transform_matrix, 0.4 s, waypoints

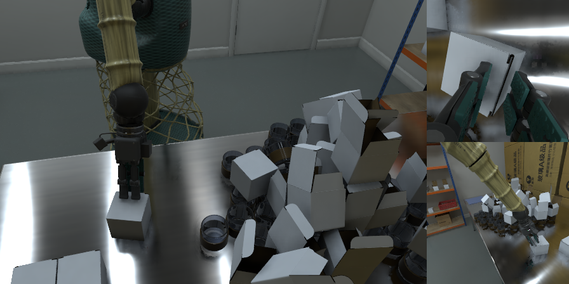R 571 -761 98, 18 -33 -93, -43 82 -37, 27. Camera 1022 -1154 768, -37 65 -66, 85 52 4
matrix: -0.886 -0.426 0.180 0.571 -0.463 0.823 -0.329 -0.761 -0.008 -0.375 -0.927 0.098; gripper: 0.027

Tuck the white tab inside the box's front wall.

matrix: -0.886 -0.427 0.181 0.571 -0.463 0.823 -0.328 -0.761 -0.009 -0.375 -0.927 0.092
